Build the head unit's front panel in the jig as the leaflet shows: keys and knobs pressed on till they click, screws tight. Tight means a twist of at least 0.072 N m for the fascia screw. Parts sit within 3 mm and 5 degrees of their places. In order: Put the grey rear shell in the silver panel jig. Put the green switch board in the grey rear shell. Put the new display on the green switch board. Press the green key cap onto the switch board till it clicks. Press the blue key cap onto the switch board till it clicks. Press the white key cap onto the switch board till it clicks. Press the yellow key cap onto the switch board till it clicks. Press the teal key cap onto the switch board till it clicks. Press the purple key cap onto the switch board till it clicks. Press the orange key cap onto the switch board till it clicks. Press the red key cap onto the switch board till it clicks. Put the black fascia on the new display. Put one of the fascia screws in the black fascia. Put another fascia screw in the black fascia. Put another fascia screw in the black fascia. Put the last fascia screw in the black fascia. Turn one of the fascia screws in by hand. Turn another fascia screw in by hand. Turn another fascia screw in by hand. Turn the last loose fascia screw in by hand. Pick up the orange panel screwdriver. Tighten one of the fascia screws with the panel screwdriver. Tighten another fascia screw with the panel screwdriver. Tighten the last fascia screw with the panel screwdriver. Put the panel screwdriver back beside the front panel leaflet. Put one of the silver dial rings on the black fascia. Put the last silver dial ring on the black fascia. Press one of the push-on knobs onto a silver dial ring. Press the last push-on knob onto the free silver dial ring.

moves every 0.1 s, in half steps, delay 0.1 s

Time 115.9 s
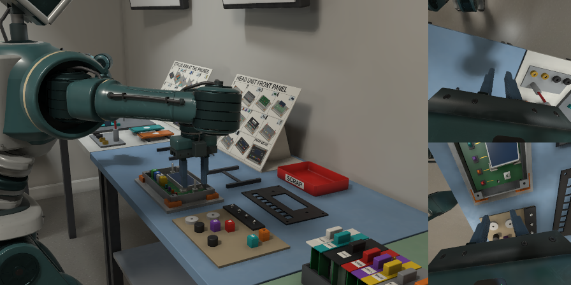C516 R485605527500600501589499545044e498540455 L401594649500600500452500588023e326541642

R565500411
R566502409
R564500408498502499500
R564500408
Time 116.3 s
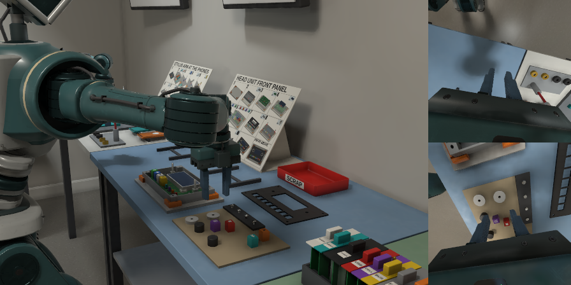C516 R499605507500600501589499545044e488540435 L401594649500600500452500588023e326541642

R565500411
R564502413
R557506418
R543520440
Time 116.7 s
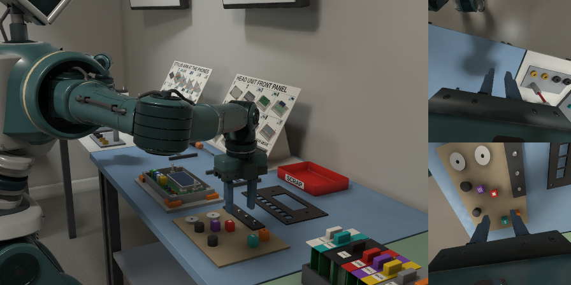C516 R513605488501600501590499545044e477539423 L401594649500600500452500588023e326541642

R527534463
R514534483
R503526495500502500500
R500516500
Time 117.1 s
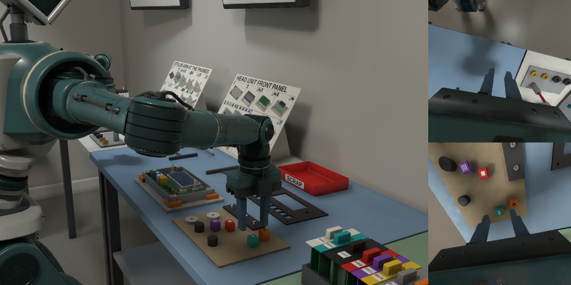C516 R518611481501600501590499544044e474539421 L401594649500600500452500588023e326541642

hold
hold
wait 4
R500506500500496500483
R498512499500494500500
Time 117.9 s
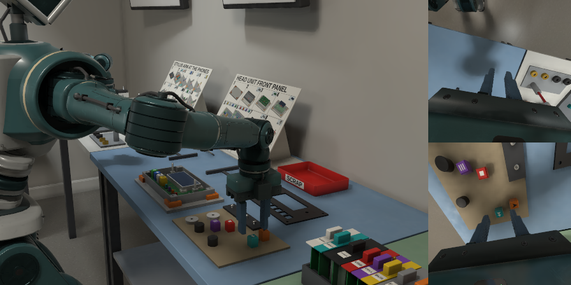C516 R518613481501600501590499544044e475539421 L401594649500600500452500588023e326541642

R499522497500494500500
R499530497500496500500
R498528499
R500518500
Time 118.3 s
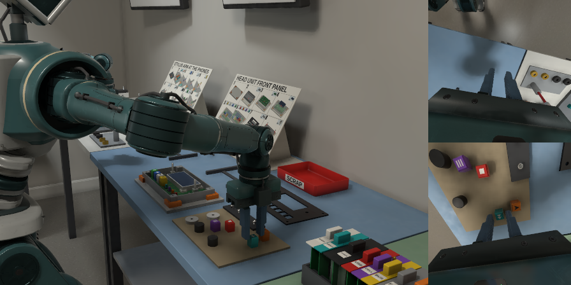C516 R518617480500600501588499547027e475540421 L401594649500600500452500588023e326541642

hold
hold
R500500500500498500473
hold
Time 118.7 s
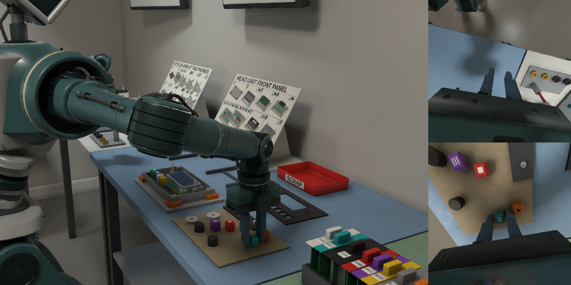C516 R518619480501600501588499547027e476540422 L401594649500600500452500588023e326541642

R500500500500500500500
hold
R500498500
R500486500
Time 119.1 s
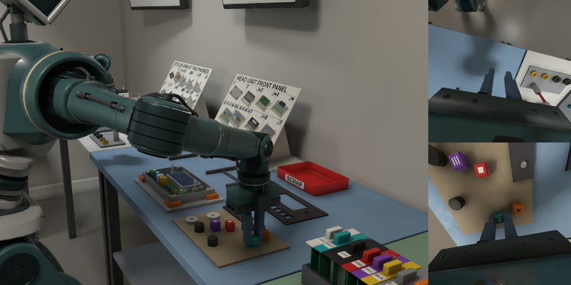C516 R518619480501600501588499548017e476540422 L401594649500600500452500588023e326541642

R500470500
R500448500
R498432503
R488434518
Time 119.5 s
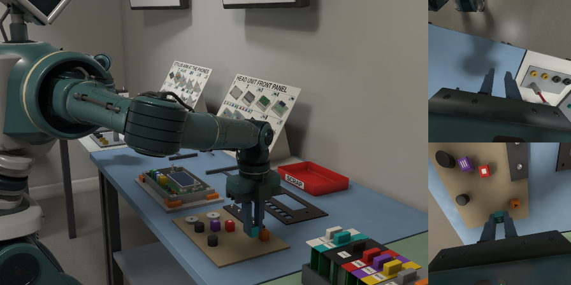C516 R518611480501600501588499548017e474539421 L401594649500600500452500588023e326541642

R475452537
R460474560
R446492577
R439498584
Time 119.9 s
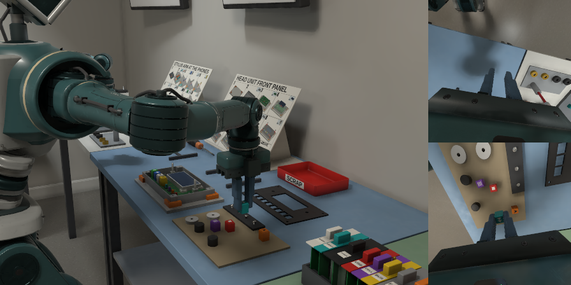C516 R511602490501600501588499548017e476539422 L401594649500600500452500588023e326541642

R437500586e545500547 Le499500502
R439500584e550498555
R439500584500502500500e553498565
R439500584e550500572
